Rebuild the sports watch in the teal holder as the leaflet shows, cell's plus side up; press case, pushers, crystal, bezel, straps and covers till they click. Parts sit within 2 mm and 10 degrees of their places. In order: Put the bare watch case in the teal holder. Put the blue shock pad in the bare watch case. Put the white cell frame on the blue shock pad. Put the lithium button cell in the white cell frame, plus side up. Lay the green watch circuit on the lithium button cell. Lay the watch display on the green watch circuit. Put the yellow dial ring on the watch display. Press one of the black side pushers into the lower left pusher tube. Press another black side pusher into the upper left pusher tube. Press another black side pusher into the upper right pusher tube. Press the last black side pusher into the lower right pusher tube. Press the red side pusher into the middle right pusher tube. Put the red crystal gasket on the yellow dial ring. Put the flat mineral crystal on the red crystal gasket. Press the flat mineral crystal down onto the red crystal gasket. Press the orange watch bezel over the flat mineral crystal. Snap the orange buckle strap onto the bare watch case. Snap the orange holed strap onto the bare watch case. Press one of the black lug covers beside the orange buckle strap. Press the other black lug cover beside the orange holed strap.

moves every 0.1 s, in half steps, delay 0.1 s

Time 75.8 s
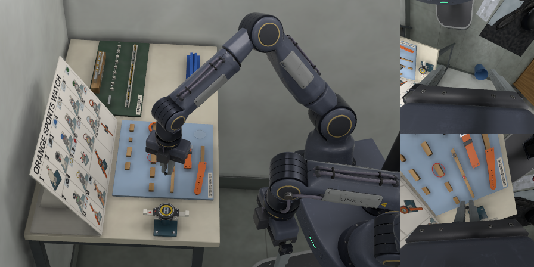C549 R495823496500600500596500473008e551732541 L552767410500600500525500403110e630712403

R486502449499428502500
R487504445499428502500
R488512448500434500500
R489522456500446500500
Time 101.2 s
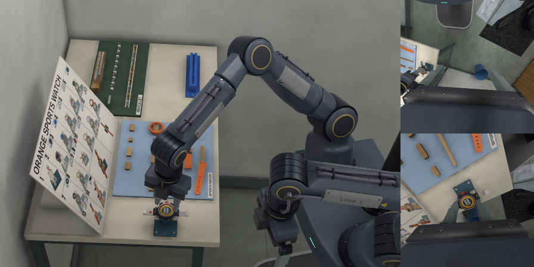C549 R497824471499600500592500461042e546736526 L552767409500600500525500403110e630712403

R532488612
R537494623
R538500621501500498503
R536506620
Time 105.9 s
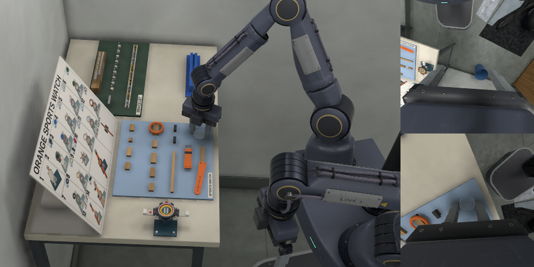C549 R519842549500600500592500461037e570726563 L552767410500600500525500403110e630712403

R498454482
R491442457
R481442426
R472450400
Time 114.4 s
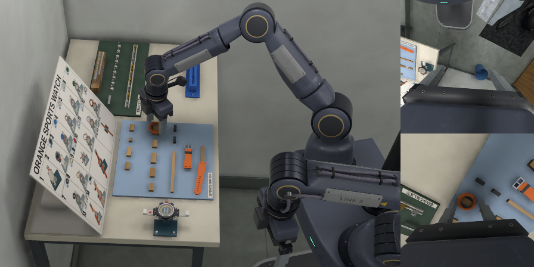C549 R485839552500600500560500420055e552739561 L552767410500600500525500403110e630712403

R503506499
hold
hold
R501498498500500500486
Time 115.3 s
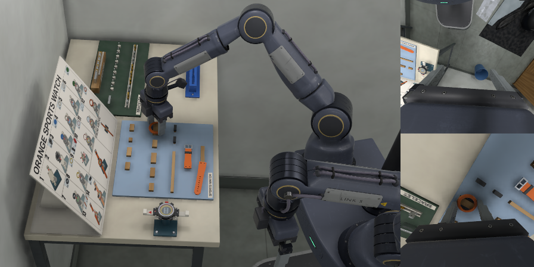C549 R485840552500600500560500420048e551740561 L552767410500600500525500403110e630712403

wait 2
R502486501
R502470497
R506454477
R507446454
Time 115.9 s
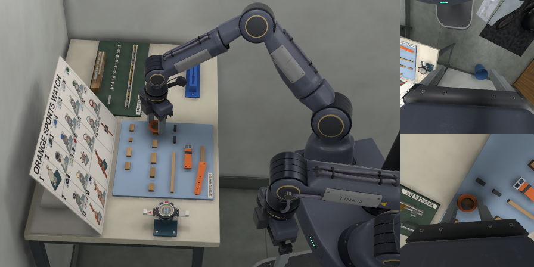C549 R485837552500600499560500420047e552739561 L552767410500600500525500403110e630712403

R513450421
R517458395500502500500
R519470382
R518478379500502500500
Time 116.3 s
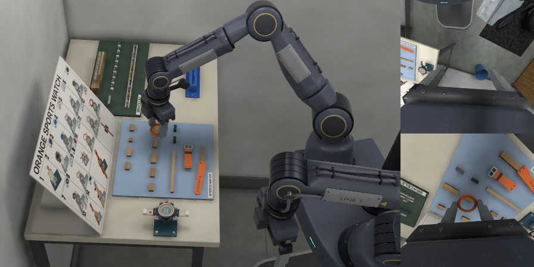C549 R487827536500600500560500420048e555733554 L552767410500600500525500403110e630712403

R519484374500502500504
R518488376500502500500
R518492376500502500500
R518494376
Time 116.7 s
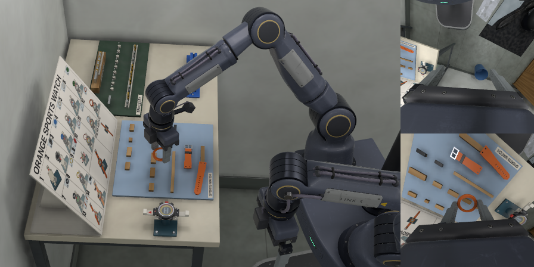C549 R490824509500600500559500419047e553731543 L552767410500600500525500403110e630712403

R518498379498502499500
R517502383e478520441
R515508401499502502500e480520448
R514510417
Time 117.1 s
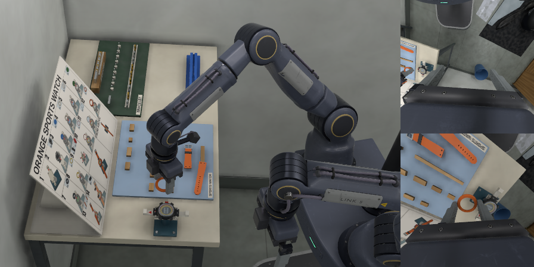C549 R494823483501600500557500418047e548733529 L552767409500600500525500403110e630712403

R509512441
R507514466
R503510485
hold
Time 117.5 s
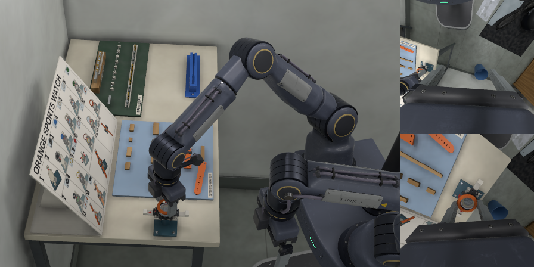C549 R496826469500600500557500418047e546736521 L552767409500600500525500403110e630712403

hold
hold
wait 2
R502498504
hold
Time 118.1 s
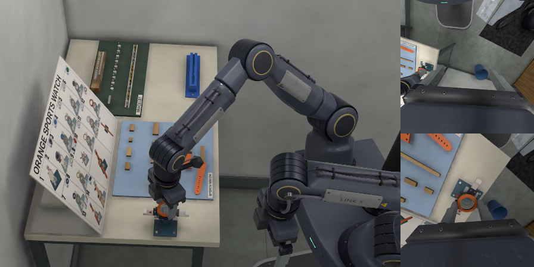C549 R496827468500600500557500418047e545737521 L552767409500600500525500403110e630712403

hold
hold
R502504501
R502506501
R502508501
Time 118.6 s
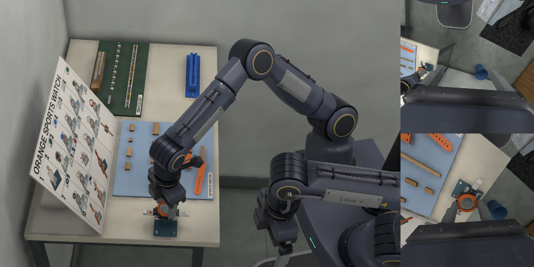C549 R496827469500600500557500418047e545737521 L552767409500600500525500403110e630712403

R502506501
R502506501
R502506501
hold
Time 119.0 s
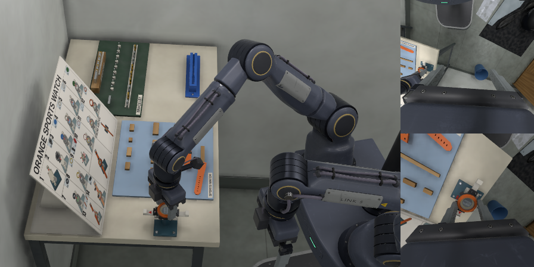C549 R496829469500600500557500418048e545737521 L552767410500600500525500403110e630712403

hold
R502502501
R502500501501500498515
R502500501500500500506
hold
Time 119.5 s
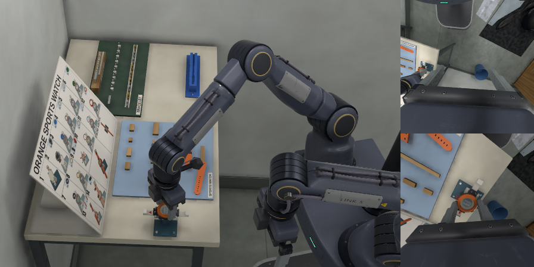C549 R496829469500600500557500418047e545737520 L552767409500600500525500403110e630712403

hold
R502496501
R502480501
R504466505500504500500
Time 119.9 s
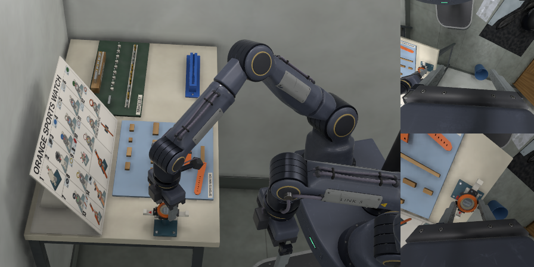C549 R496828469500600500557500418053e545737521 L552767409500600500525500403110e630712403

R509464526500524500500
R518472549500546500497
R520480562500562500500
R521490565500568500494
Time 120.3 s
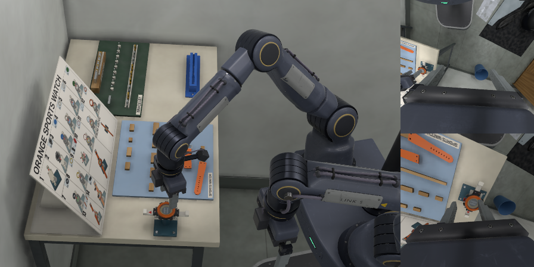C549 R498822475499600500536500407050e549732524 L552767409500600500525500403110e630712403

R519496564500572500500
R518500561501572498493
R518502559501572498500
R517504556500572500494
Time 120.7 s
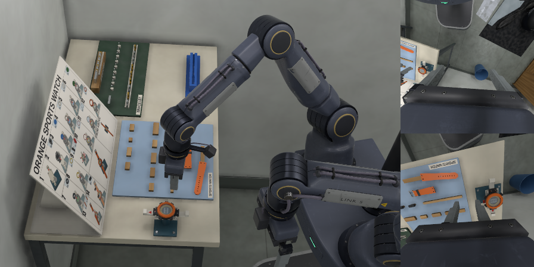C549 R502821489500600500483500402037e556726530 L552767410500600500525500403110e630712403

R519506554500570500500
R519510554500570500500
R517512553500570500500
R516514555500574500500
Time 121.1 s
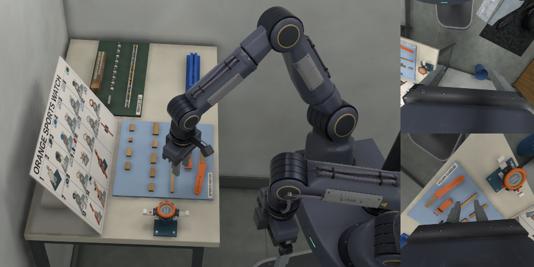C549 R505823501500600500435500424032e562722533 L552767410500600500525500403110e630712403

R517518556500574500500e511494515
R519526557500572500497
R517536553500568500500
R517542543500560500500
